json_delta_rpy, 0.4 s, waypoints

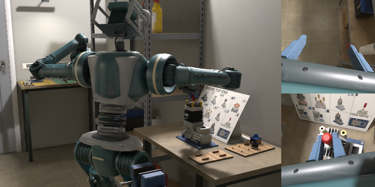R 493 -171 259, 65 -9 -75, -15 -99 0, 20. L 339 530 422, 46 49 -74, 72 -69 0, 95. Base. Camera -1178 -864 612, 83 52 -18, 53 -85 -1

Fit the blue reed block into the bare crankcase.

{"right": {"position": {"x": -0.4, "y": -0.1, "z": 1.2}, "rotation": {"roll": 0.0, "pitch": 0.1, "yaw": 0.1}, "grip": 0.34}, "left": {"position": {"x": 0.0, "y": 0.0, "z": -0.1}}, "base": {"forward": -0.2, "left": -0.1, "turn_left": 0.0}}
